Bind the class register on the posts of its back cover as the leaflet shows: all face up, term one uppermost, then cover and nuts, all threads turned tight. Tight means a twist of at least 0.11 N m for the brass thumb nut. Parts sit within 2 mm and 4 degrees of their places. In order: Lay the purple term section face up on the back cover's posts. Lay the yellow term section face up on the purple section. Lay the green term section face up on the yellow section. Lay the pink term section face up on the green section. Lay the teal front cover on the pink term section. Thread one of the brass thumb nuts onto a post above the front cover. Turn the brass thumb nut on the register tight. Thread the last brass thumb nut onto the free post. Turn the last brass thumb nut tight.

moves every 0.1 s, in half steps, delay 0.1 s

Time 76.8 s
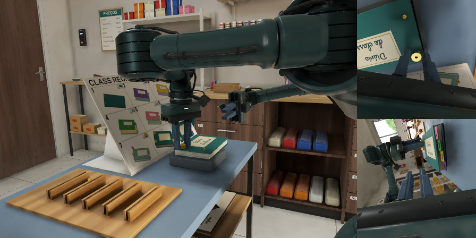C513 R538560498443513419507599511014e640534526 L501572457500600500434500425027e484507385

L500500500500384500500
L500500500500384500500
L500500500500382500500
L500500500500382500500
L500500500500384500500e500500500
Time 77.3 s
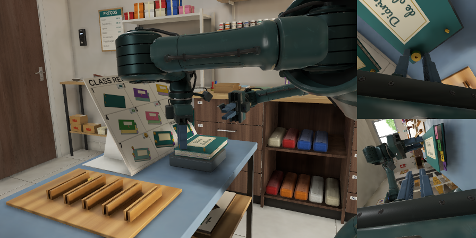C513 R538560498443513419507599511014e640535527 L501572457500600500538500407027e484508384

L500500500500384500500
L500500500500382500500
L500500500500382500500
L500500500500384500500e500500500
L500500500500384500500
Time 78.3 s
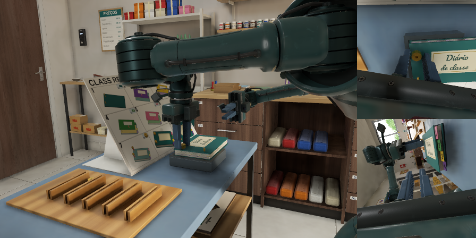C513 R538560498443513419507599511014e640535527 L501572457500600500550500587027e484510384

L500500500500382500500
L500500500500382500500e500500500
L500500500500384500500
L500500500500384500500
L500500500500390500500
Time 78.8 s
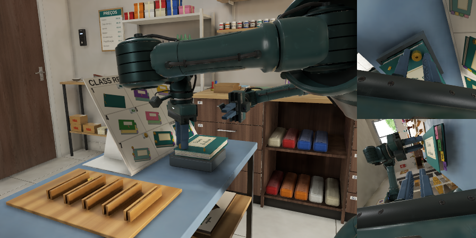C513 R538560498443513419507599511014e640535526 L501572457500600500444500583027e484511384

L500500500498432499500
L500500500
L500500500500496500500
hold
hold
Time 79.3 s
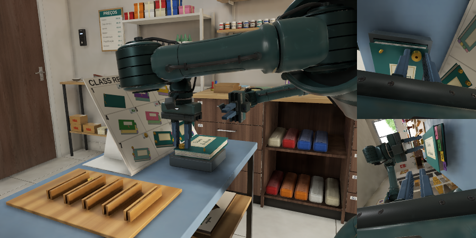C513 R538560498443513419507599511014e640535526 L501572457500600500415500553027e484512384

hold
hold
hold
L499500502
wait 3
L500500500500550500487
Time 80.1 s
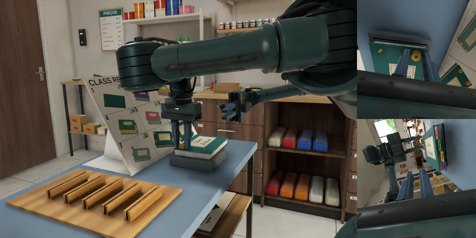C513 R538560498443513419507599511014e640535526 L501572457500600500415500553027e484512384

L500500500500600500500e499490502
L500500500500616500500
L498500499500618500500
L499500497500618500500
L499500497500616500494
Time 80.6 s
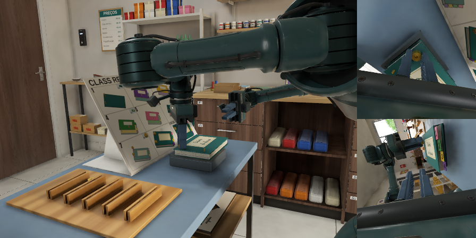C513 R538560498443513419507599511014e640535527 L501572457500600500503500600019e484510384

L498500499500616500500
L498500499500618500500e499492497
L500500500500618500500
L500500500500616500500
L500500500500616500500
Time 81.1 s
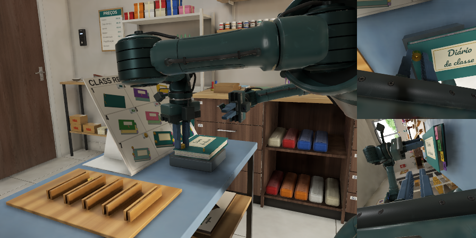C513 R538560498443513419507599511014e640534526 L501572457500600500591500541019e484509384

L500500500500618500500
L501500498500618500500e499490502
L499500497500618500500
L499500497500618500500
L498500499500616500500
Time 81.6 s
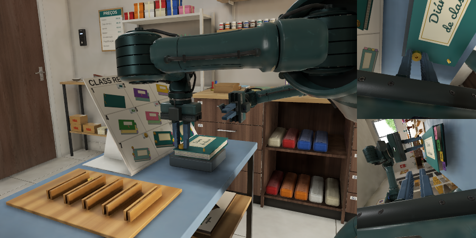C513 R538560498443513419507599511014e640535527 L501572456500600500577500436019e484508384

L500500500500616500500
L500500500500618500500
L500500500500618500500e500494500
L498500499500616500500
L498500499500616500500
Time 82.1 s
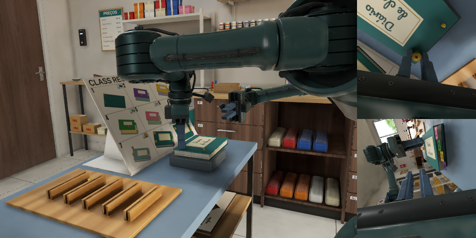C513 R538559498443513419507599511014e640534526 L501572456500600500476500403019e484507384

L501500498500618500500
L499500497500618500500
L499500497500618500500
L499500497500616500500e500490504
L499500497499608502500
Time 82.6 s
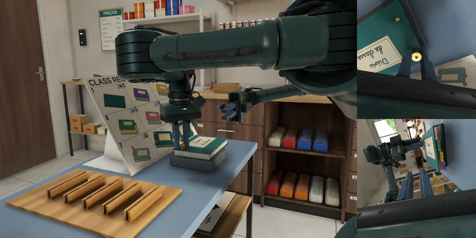C513 R538560498443513419507599511014e640535527 L501572456501600500402501479019e484506384

L499500497499568502500
hold
hold
L499500497500500500500
hold
hold
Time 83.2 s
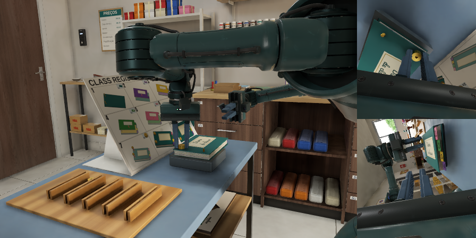C513 R538560498443513419507599511014e640535527 L501572456500600501400500509019e484506384

L499500497498450499510
L499500497498400499508
L500498500500382500500
L500500500500382500500
L500500500500382500500
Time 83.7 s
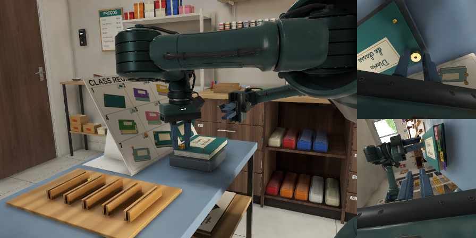C513 R538560498443513419507599511014e640535527 L501572456500600500418500442027e484507384

L500500500500382500500e500494500
L500500500500384500500
L500500500500384500500
L500500500500382500500
L500500500500382500500
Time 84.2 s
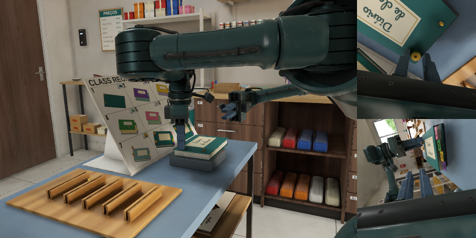C513 R538560498443513419507599511014e640535526 L501572456500600500516500401027e484507384

L500500500501382498500
L500500500501384498500e500498500
L500500500500384500500
L500500500500382500500
L500500500500382500500
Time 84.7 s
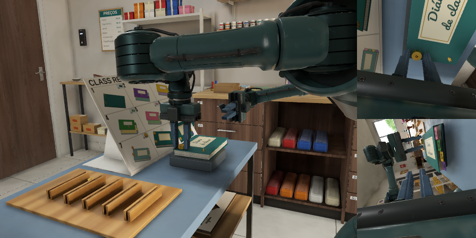C513 R538560498443513419507599511014e640535527 L501572456501600500596499471027e484508383

L500500500500382500500
L502500501500384500500
L500500500500384500500e500502500
L500500500500382500500
L500500500500382500500
